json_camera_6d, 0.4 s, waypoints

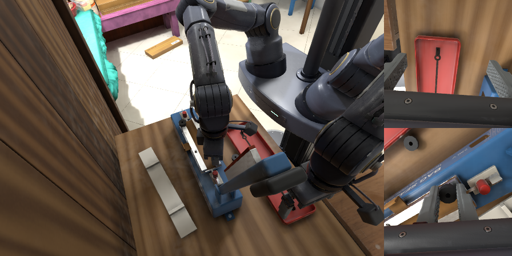R 69 84 663, 11 64 76, -14 77 -62, 22. L 260 170 523, 10 64 76, -93 33 -15, 110. Base. Camera 666, -10 -64 -76
{"right": {"position": [0.069, 0.084, 0.663], "rotation": [0.985, 0.035, -0.171, -0.135, 0.772, -0.622], "gripper": 0.022}, "left": {"position": [0.260, 0.170, 0.523], "rotation": [0.349, 0.694, -0.629, -0.931, 0.330, -0.153], "gripper": 0.110}, "base": [0.000, 0.000, 0.000]}

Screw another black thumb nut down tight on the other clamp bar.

{"right": {"position": [0.069, 0.084, 0.663], "rotation": [0.518, 0.620, -0.588, -0.848, 0.459, -0.263], "gripper": 0.012}, "left": {"position": [0.260, 0.170, 0.523], "rotation": [0.349, 0.694, -0.629, -0.931, 0.330, -0.153], "gripper": 0.110}, "base": [0.000, 0.000, 0.000]}
